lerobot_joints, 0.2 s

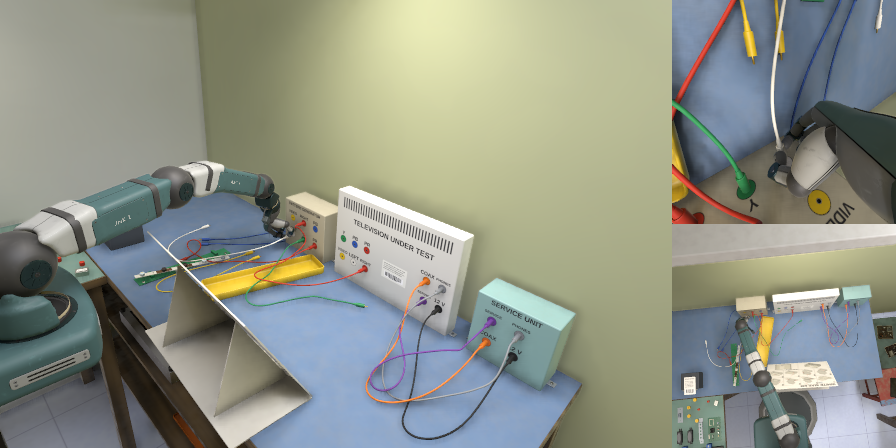R joints -20 79 34 38 -98, 812 239 44, 65 -40 -65, -9 81 -58, 1, tips 19 34 106, 19 55 108, 6 45 63. Torso joints 623. Base. Camera 16 -795 720, 63 65 -43, 73 -68 5
{"j1.pos": -20.2, "j2.pos": 78.6, "j3.pos": 34.2, "j4.pos": 37.6, "j5.pos": -98.3, "grip.pos": 1, "thumb_x.pos": 18.8, "thumb_y.pos": 34.1, "thumb_z.pos": 106.4, "index_x.pos": 18.7, "index_y.pos": 55.4, "index_z.pos": 107.7, "middle_x.pos": 6.3, "middle_y.pos": 44.7, "middle_z.pos": 62.8, "t1.pos": 622.7, "forward.pos": 0.0, "left.pos": 0.0, "turn_left.pos": 0.0}

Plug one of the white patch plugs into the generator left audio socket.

{"j1.pos": -20.1, "j2.pos": 79.5, "j3.pos": 32.3, "j4.pos": 38.5, "j5.pos": -97.8, "grip.pos": 0, "thumb_x.pos": 18.3, "thumb_y.pos": 43.5, "thumb_z.pos": 101.5, "index_x.pos": 20.2, "index_y.pos": 46.8, "index_z.pos": 103.2, "middle_x.pos": 6.3, "middle_y.pos": 44.2, "middle_z.pos": 63.1, "t1.pos": 622.8, "forward.pos": 0.0, "left.pos": 0.0, "turn_left.pos": 0.0}
